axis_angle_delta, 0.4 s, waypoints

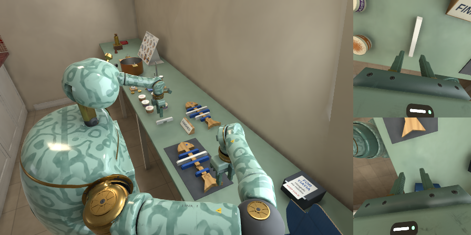R 443 -159 196, 0 1 -100, 100 1 0, 40. L 433 529 79, -1 0 -100, 0 -100 0, 40. Base. Camera 97 -550 829, 32 76 -57, 91 -41 -3

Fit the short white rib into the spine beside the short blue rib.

right position: 0.0 0.0 0.0
left position: 0.1 0.0 -6.2; rotation: 0.93 -0.36 -0.03 0.2
base: 0.0 0.0 0.0
